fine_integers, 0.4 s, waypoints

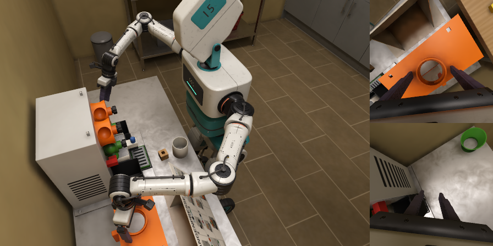R 521 -326 219, 34 5 -94, -58 -77 -25, 50. L 555 391 261, 0 0 -100, 53 85 0, 124. Base. Camera 522 778 1190, -27 -60 -75, -92 40 0
52146,-32553,21937,-27744,9825,-4642,4968,55460,39104,26091,-8683,-30174,-45,12403,0,0,0

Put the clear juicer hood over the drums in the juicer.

52206,-32544,21942,-27760,9834,-4588,4968,55450,39118,26087,-8644,-30183,-43,8403,-55,0,0
